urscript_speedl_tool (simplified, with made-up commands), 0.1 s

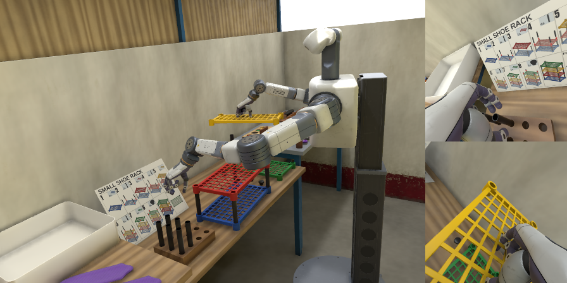R 146 496 1982, 0 100 -1, -95 0 31, 34, tips 17 11 124, 16 75 125, 6 45 63, -10 43 56, -22 42 51. L -206 604 1275, 1 100 0, 100 -1 -5, 35, tips 15 -22 124, 24 -71 126, 7 -72 125, -10 -40 66, -22 -39 59. Base. Camera 848, -3 30 95, 100 10 0

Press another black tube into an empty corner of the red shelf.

right: speedl(in_tool([0.000, 0.000, 0.000, 0.00, 0.00, 0.00]), a=5)
right: rq_move(206)
right: set_thumb([0.000, 0.000, 0.000])
right: set_index([0.000, 0.000, 0.000])
right: set_middle([0.000, 0.000, 0.000])
right: set_ring([0.000, 0.000, 0.000])
right: set_little([0.000, 0.000, 0.000])
left: speedl(in_tool([-0.131, -0.147, 0.128, -0.01, -0.01, -0.47]), a=5)
left: rq_move(162)
left: set_thumb([0.000, 0.000, 0.000])
left: set_index([0.000, 0.000, 0.000])
left: set_middle([0.000, 0.000, 0.000])
left: set_ring([0.000, 0.000, 0.000])
left: set_little([0.000, 0.000, 0.000])
set_base([0.000, 0.000, 0.00])
